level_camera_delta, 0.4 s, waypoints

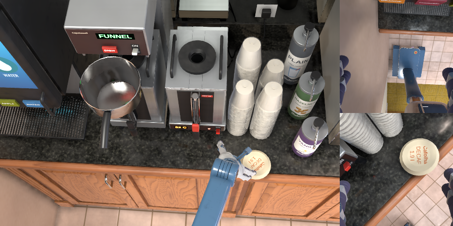R 120 1351 429, 22 87 44, 67 19 -72, 126, tips 0 -75 145, 12 74 147, -12 74 147. L -775 1025 472, 0 100 0, 100 0 -8, 126, tips 0 75 145, 12 -74 147, -12 -74 147. Camera 1513, -7 91 41, 100 8 0

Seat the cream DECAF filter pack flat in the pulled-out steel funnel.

R577610521491527463500t500500500i500501500 L500500500
